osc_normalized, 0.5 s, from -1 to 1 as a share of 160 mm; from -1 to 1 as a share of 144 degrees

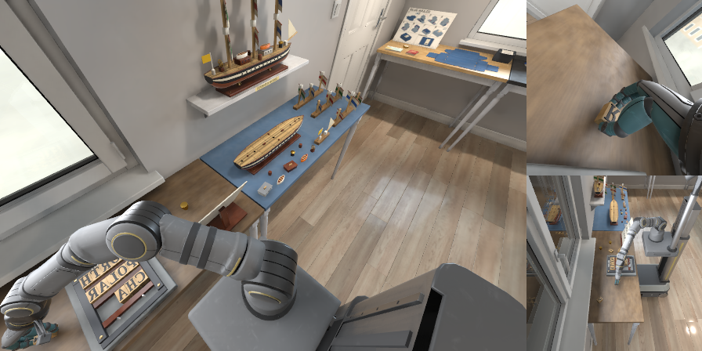R 438 472 25, 0 0 -100, 34 94 0, 33, tips 13 16 104, 18 62 105, 3 63 105. Base. Head -48 50. Camera -8 102 696, 43 -49 -76, -75 -67 0

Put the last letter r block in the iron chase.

[-0.108, -0.232, 0.265, -0.003, 0.002, 0.186, 0.54, 0.001, 0.009, 0.001, -0.005, -0.006, 0.000, 0.000, 0.000, 0.000, 0.000, 0.000, 0.000, 0.000, 0.000]
